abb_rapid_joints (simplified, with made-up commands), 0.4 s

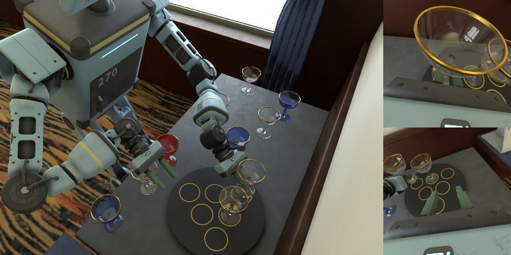R joints 76 50 -88 135 1 -91 -87, 463 -202 169, 82 -9 -56, -11 -99 0, 44. L joints 72 5 -72 65 -1 -48 -115, 674 -23 79, 82 -19 -54, -22 -98 1, 12. Torso joints 450. Base. Camera 772 -543 920, -36 57 -74, 84 54 0
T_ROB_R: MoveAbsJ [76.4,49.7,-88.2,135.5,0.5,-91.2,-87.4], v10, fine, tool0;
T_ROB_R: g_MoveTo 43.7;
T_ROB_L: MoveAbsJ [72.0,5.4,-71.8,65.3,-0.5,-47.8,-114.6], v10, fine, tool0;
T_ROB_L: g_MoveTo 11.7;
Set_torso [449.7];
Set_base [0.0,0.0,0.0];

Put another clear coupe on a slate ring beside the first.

T_ROB_L: MoveAbsJ [70.0,2.8,-72.5,60.5,-4.5,-45.0,-111.8], v80, fine, tool0;
T_ROB_L: g_MoveTo 7.6;
Set_base [-0.2,-0.1,0.0];
